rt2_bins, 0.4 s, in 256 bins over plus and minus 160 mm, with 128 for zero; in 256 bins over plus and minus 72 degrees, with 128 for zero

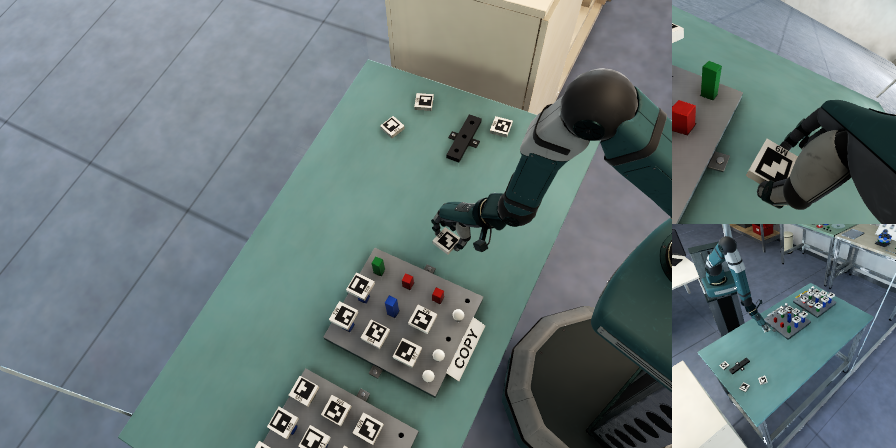R 480 187 67, 0 27 -96, 100 2 0, 26, tips 15 18 124, 15 75 126, 7 45 63. Base. Camera 101 644 1322, 42 -22 -88, -68 -72 -15

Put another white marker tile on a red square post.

0 87 191 139 127 128 149 225 128 128 128 128 128 128 128 128 128 128 128 128
